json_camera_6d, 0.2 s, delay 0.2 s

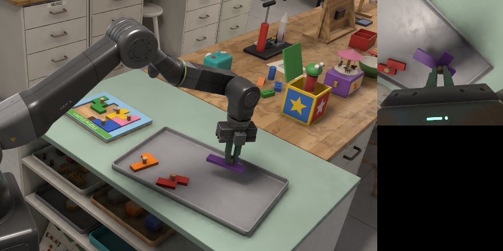R 130 100 1475, -11 85 52, 97 -2 23, 14. Base. Camera 919, 11 -85 -52
{"arm": {"position": [0.130, 0.100, 1.475], "rotation": [-0.203, -0.532, 0.822, 0.974, -0.019, 0.228], "gripper": 0.014}, "base": [0.000, 0.000, 0.000]}

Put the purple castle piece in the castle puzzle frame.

{"arm": {"position": [0.047, 0.037, 1.506], "rotation": [-0.666, -0.451, 0.595, 0.739, -0.285, 0.611], "gripper": 0.000}, "base": [0.000, 0.000, 0.000]}
